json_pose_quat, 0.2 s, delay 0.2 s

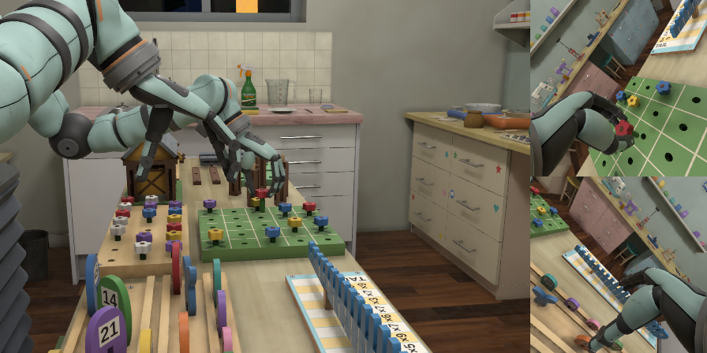R 431 -183 198, 0 0 -100, 100 0 0, 81, tips 13 -10 103, 18 89 104, 3 90 105. L 577 223 69, -1 0 -100, -95 32 1, 20, tips 12 -23 104, 20 -55 105, 5 -56 105. Base. Camera 424 -813 334, 15 96 -22, 99 -15 0
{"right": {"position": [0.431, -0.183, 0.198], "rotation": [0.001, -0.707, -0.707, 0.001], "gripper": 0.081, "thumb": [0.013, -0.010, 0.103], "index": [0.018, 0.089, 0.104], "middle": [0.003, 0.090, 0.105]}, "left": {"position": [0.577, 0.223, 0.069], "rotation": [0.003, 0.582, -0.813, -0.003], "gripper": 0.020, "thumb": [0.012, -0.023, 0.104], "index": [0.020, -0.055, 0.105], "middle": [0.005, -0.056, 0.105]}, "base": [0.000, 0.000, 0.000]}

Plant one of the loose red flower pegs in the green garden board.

{"right": {"position": [0.430, -0.183, 0.198]}, "left": {"position": [0.581, 0.224, 0.050], "rotation": [-0.001, 0.587, -0.810, 0.001], "gripper": 0.006, "thumb": [0.012, -0.032, 0.102], "index": [0.020, -0.051, 0.104], "middle": [0.005, -0.051, 0.103]}}
